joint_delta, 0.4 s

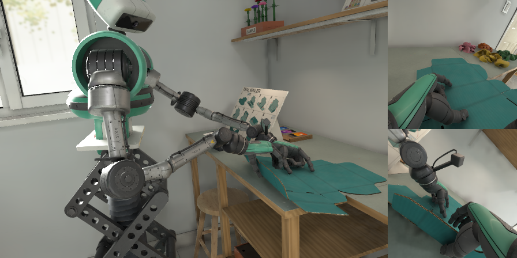R joints 1 23 -25 115 -8 -46 33, 491 -120 52, 39 7 -92, 91 13 40, 47, tips 14 5 125, 21 67 126, 4 67 125, -12 68 122, -28 70 110. L joints 53 12 -71 55 58 -17 52, 608 -85 12, 1 -72 -70, -100 1 -2, 43, tips 28 -13 125, 17 -98 125, 6 -44 73, -10 -41 65, -21 -39 59. Torso joints 288. Base. Camera 181 -1002 422, 7 97 -23, 99 -9 -9

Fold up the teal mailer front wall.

R510507500521535443486474t502522498i500488497m500494498r500495500l500494500 L496490491483505500491511t487513500i498504501m500500499r500500499l500500499 B500500501
